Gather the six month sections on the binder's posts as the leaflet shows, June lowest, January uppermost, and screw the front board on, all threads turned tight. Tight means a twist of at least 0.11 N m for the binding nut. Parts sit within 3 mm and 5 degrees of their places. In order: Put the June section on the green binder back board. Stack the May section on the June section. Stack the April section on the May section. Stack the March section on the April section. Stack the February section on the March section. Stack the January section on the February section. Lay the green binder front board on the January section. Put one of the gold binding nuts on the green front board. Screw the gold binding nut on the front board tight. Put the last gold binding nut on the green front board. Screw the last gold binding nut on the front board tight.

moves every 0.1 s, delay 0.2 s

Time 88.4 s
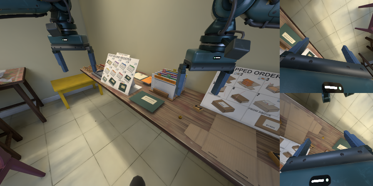C532 R547541316500600500400500499110e610499274 L438533346501600500400501497110e408493280

hold
R500497500 L500497500
R500490500e500491500 L500490500e500491500
R500482500e500482500 L500482500e500482500
R500477500e500478500 L500477500e500478500
R500476500e499478500 L500476500e501478500
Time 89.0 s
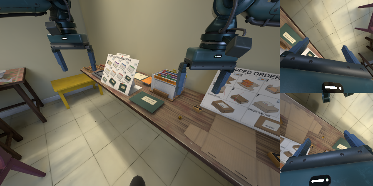C532 R547540316499600500400499499110e609499274 L438532346501600500400501497110e408493280

R500478500e500479500 L500478500e501479500
R500483500e501481500 L500483500e499480500
R500492500e501487500 L500492500e498487500
hold
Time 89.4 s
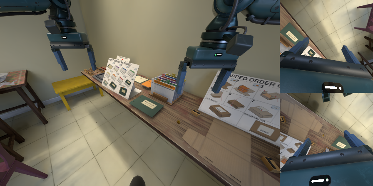C532 R547540316499600500400499499110e609499274 L438532346501600500400501497110e408493280

hold
L500499500
hold
hold
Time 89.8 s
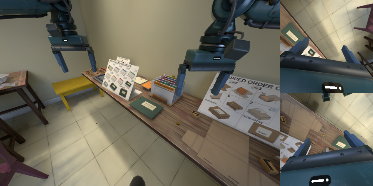C532 R547541316500600500400500499110e610499274 L438533346501600500400501497110e408494280

B501501499
B503503497
B505506494
B507509491
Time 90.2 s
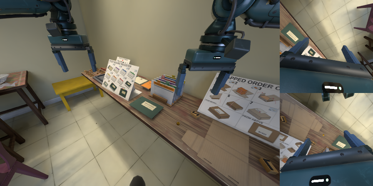C532 R547541316499600500400499499110e609499274 L438533346501600500400501497110e408493280

B509511488
B511513486
B514516484
B516518481
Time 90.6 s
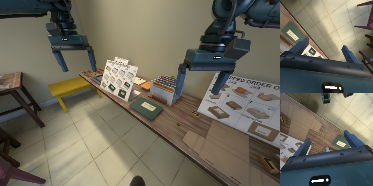C532 R547541316499600500400499499110e609499274 L438533346501600500400501497110e408493280

B518520478
B520523476
B522525474
B523527472
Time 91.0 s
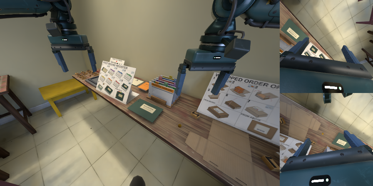C532 R547541316499600500400499499110e609499274 L438532346501600500400501497110e408493280

B525528470
B526530468
B528531466
B530533465
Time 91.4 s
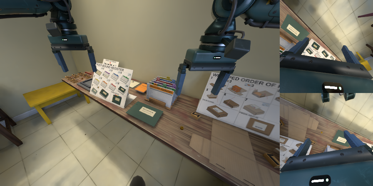C532 R547541316499600500400499499110e610499274 L438533346501600500400501497110e409493277

B531534464
B531536462
B532537461
B533537460
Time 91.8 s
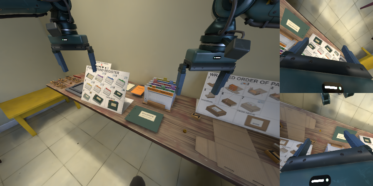C532 R547541316499600500400499499110e611499274 L438533346501600500400501497110e409493277

B534537460
B535538459
B535539458
B535539458
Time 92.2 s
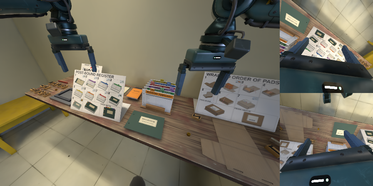C532 R547541316499600500400499499110e609499274 L438533346501600500400501497110e408493280

B535539459
B535539459
B534538459
B534537459
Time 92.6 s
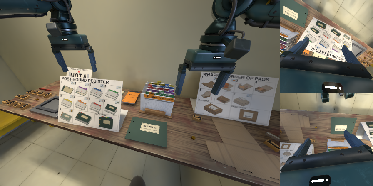C532 R547541316499600500400499499110e610499274 L438533346501600500400501497110e408493280

B533537460
B533536461
B532535463
B530534464
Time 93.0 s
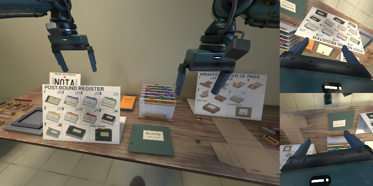C532 R547541316499600500400499499110e611499274 L438533346501600500400501497110e409493277

B529533465
B528532466
B527530468
B525528470
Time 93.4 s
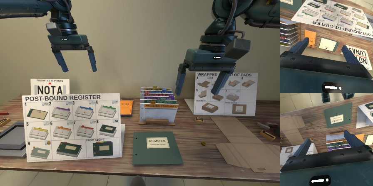C532 R547541316499600500400499499110e610499274 L438533346501600500400501497110e408493280

B523526472
B521524474
B519523477
B517521479
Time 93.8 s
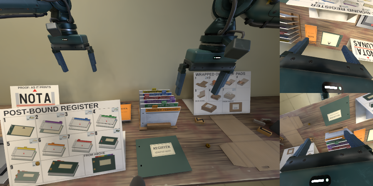C532 R547541316500600500400500499110e610499274 L438533346501600500400501497110e408493280

B516518481
B514515483
B511513486
B509511489
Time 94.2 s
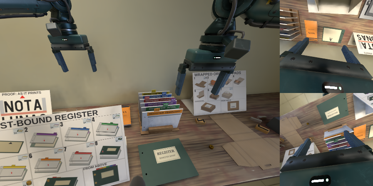C532 R547541316500600500400500499110e610499274 L439533346501600500400501497110e409493279

B507508492
B505505494
B502503497
hold
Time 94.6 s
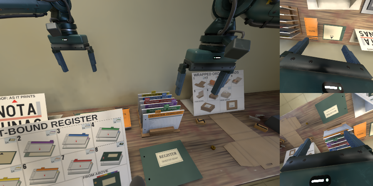C532 R547541316500600500400500499110e610499274 L439533346501600500400501497110e408493279

hold
hold
hold
hold
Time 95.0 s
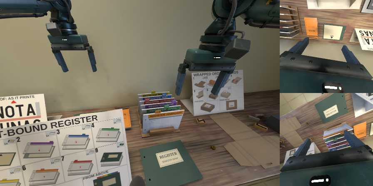C532 R547541316500600500400500499110e609499274 L438533346501600500400501497110e408493280

hold
R498503499497502504460 L504503501502496500460
R497505497494505508460 L509507502505492499460
R496508496492508511460 L513510502507488499460
R494509496489509513460 L515512503508486498460e494501497
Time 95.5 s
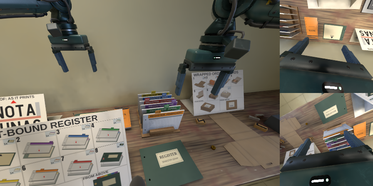C532 R547541316497600498400497500107e610500275 L439533347501600501400501495110e408493280

R492511495487510516460 L519514504508484497460e494504500
R491511495486511518460 L521516504508482497460e497502500
R491512495484512519462 L524517504508482496460e502499500
R491512495483512519500 L526516504508481495460
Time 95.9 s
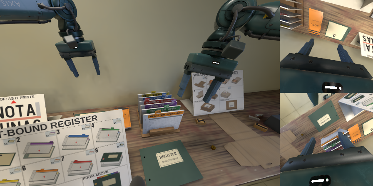C532 R544545314477596485403479515071e615506275 L446538348502599513403505475073e406494278

R490512496482513520500 L528517504507480494461
R489511496482513521500 L529518504506480493500
R489511496481513520500 L531518503505481492500
R489511497481513520500e512523492 L531518503503481491500
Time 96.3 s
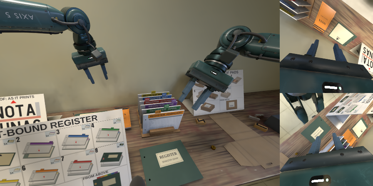C532 R540551312443576468420458543033e623520273 L459546350503597526417517447041e409492279

R489511498480514520500 L532518503502481489500
R489511499480514520500 L533517502501482488500e518498508
R490511500479513519500 L534516502499483488500e519499509
R490510500479513519500 L535515502497483487500e518502511
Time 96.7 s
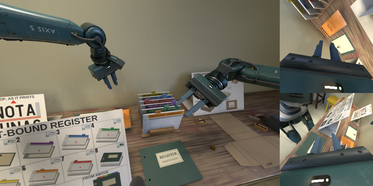C532 R535556311417544465446455571033e627530270 L473554352509594532439530427024e416491283

R490510501479513518500 L534515502495483486500
R490511502478513517500 L534515501494484486500
R490510503477513516500 L534514500493486485500
R491510503477513516500 L534513500492486485500
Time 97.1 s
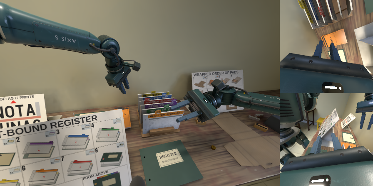C532 R530561311404509474473469591033e629539267 L488561352519594530466535412024e424493288

R491511503477512515500 L532512500491487485500
R491511504477511514500e499516501 L532511499490488485500
R491510504478511514500e497514504 L529510499489489485500
R492510504479510513500 L527509499489490486500
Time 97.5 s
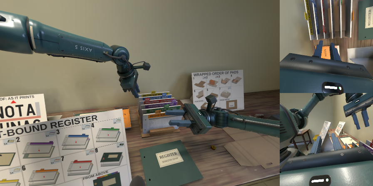C532 R526566312402481495495499600033e630547267 L502566352534591523492527404024e428499294

R493509504481509511500 L524508499489491487500
R494508503483507510500 L521507499489492488500
R495507503486506508500 L517506499491494490500e503513508
R496505503489505506500 L513506499493496493500
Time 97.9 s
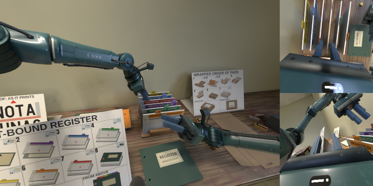C532 R523571314408465517506529595033e628554268 L513570352550586514511510401024e429507300

R498503501494503504500 L507503500496498496500
L502501500
L500500500
hold
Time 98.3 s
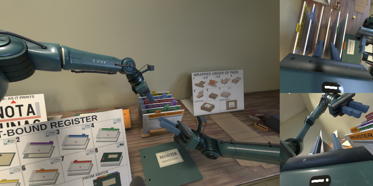C532 R521573314412460527509542590033e628557269 L518572352557582509516500401024e430510301

hold
L500510500
L501521501
L500528501
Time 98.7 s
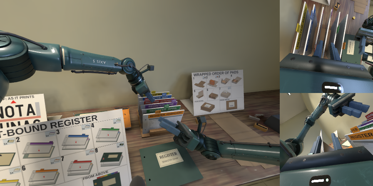C532 R521573314412460527509542590033e628557269 L518572352557582510516500401024e430510301

L500529501
L500526499
L500521499
L499512500
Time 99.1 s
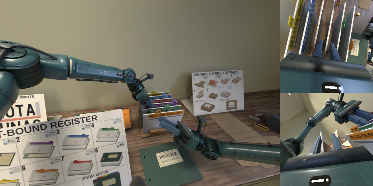C532 R521573314412460527509542590033e628556269 L518584352557582509516500401024e431515304

hold
hold
L500499500500500500476
hold
hold
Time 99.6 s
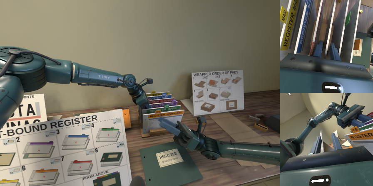C532 R521573314412460527509542590033e628556269 L518589352557582509516500401024e431518305

hold
hold
L500500500
hold
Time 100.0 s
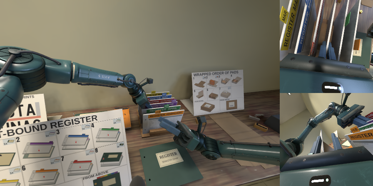C532 R521573314412460527509542590033e628556269 L518589352557582509516500401005e431518305

hold
L500495500
L500489500
L500479500
L500473500
L498466501499500498500e496485493
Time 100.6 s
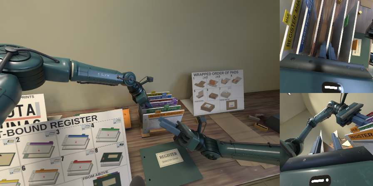C532 R521573314412460527509542590033e628556269 L518584352556582509516500401005e431515304

L495461501499500497500
L491457503498500497500
L488455504497500496500
L485455503496500496500
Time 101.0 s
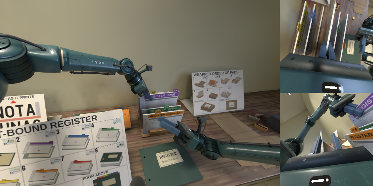C532 R521573314412460527509542590033e628556269 L516568353559580508516498401005e428509301

L482456500494501496500
L482461494492503496500
L482468489491505497500
L483475480489507498500
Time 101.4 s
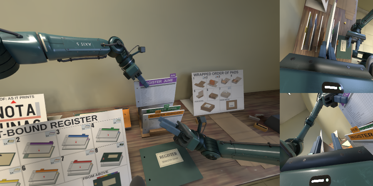C532 R521573314412460527509542590033e628556269 L509551353563578501515490402005e424508298

L483482472487509499500e492498496
L484490469486510500500e493499497
L485495468487510500500
L488499470488509500500
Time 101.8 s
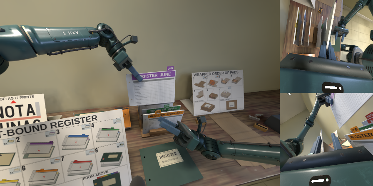C532 R521573314412460527509542590033e628556269 L501541342563574478501470404005e419507296

R500500500 L490501476490508500500
L495502486
L498501495
hold
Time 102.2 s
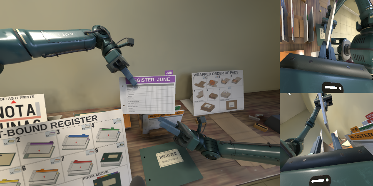C532 R521573314412460527509542590033e628557269 L497541331560570461491458410005e416509296

hold
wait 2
R494496504500500499494
R488491508500500498488
R483487510
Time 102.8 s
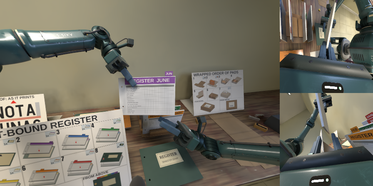C532 R521573315412460527509542590033e627556269 L496541331560570462491458410005e415509296

R482485509
R484486508
R488489506
R494494504
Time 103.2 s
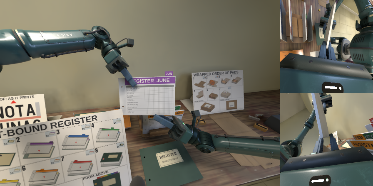C532 R514567319412461527510542590021e624557274 L496541331560570462491458410005e415509296

hold
hold
R500500500500500500478
hold
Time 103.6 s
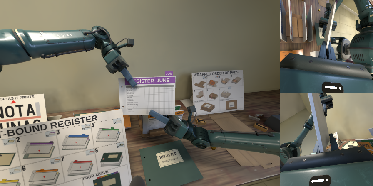C532 R512565320412462527510542590021e624557276 L496541331560570462491458410005e415509296

hold
hold
hold
hold
